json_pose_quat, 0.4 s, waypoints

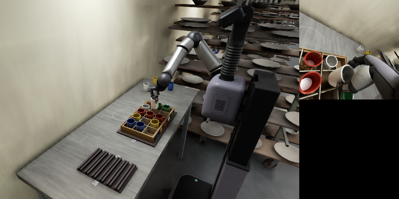R 423 -15 140, 0 0 -100, 71 -71 0, 41, tips 13 11 104, 20 64 105, 5 65 105, -8 36 47. Base. Camera 37 860 696, 37 -78 -50, -89 -45 4
{"arm": {"position": [0.423, -0.015, 0.140], "rotation": [0.001, 0.924, 0.383, -0.002], "gripper": 0.041, "thumb": [0.013, 0.011, 0.104], "index": [0.020, 0.064, 0.105], "middle": [0.005, 0.065, 0.105], "ring": [-0.008, 0.036, 0.047]}, "base": [0.000, 0.000, 0.000]}

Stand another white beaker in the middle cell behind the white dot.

{"arm": {"position": [0.423, -0.015, 0.115], "gripper": 0.027, "thumb": [0.014, 0.022, 0.103], "index": [0.019, 0.059, 0.104], "middle": [0.005, 0.059, 0.103], "ring": [-0.008, 0.036, 0.046]}}
